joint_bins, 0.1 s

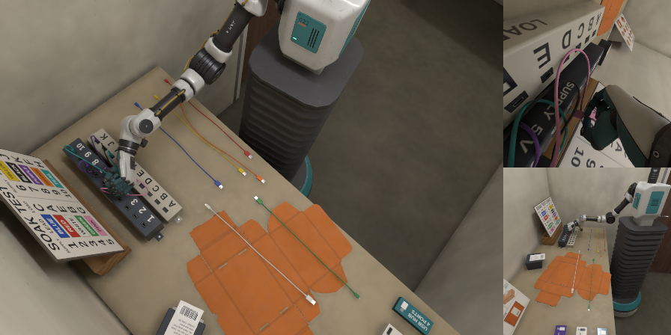R joints 24 15 68 62 -32 -134, 672 -313 928, 89 -33 -32, 31 95 -9, 0, tips 17 38 106, 20 52 108, 6 44 65, -10 43 57, -22 41 52. Torso joints 458. Base. Camera 824 180 2041, -39 -13 -91, -52 85 11

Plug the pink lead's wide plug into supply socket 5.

129 132 124 145 124 119 0 128 129 128 128 127 127 128 128 128 128 128 128 128 128 128 128 128 128 128
